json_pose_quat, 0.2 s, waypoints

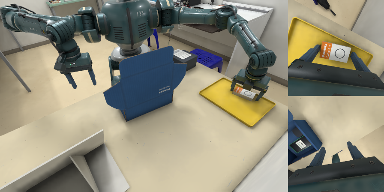R 436 -239 156, 0 2 -100, 0 -100 -2, 70. L 525 474 18, -16 21 -96, 80 60 0, 101. Base. Camera 960 -62 518, -73 9 -68, 18 98 -7
{"right": {"position": [0.436, -0.239, 0.156], "rotation": [0.009, -1.000, 0.002, 0.002], "gripper": 0.070}, "left": {"position": [0.525, 0.474, 0.018], "rotation": [0.118, -0.444, -0.886, -0.059], "gripper": 0.101}, "base": [0.000, 0.000, 0.000]}

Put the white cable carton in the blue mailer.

{"left": {"position": [0.524, 0.474, 0.017], "rotation": [0.116, -0.445, -0.886, -0.055], "gripper": 0.097}}
